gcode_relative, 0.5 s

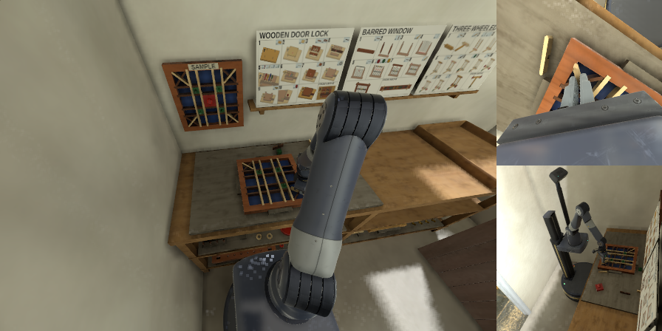R 425 -187 85, 1 -17 -99, -73 67 -12, 7. Base. Head -8 48. Camera 20 141 769, 66 -10 -74, -15 -99 0

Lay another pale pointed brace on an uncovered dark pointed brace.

G91 G1 X0.2 Y0.7 Z-7.5 A0.0 B0.0 C0.0 S0.3
